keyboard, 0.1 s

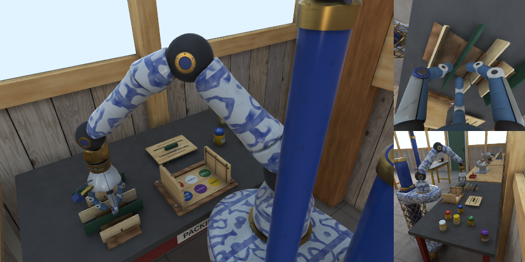R -282 593 564, 0 100 0, -55 0 84, 29, tips 0 -23 147, 20 11 146, -19 11 147. Base. Camera 660, -2 52 86, 100 5 0

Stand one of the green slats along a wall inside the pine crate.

> f7 s1 x3 thumb 0 3 -1 index -3 -1 -1 middle 4 -3 -2
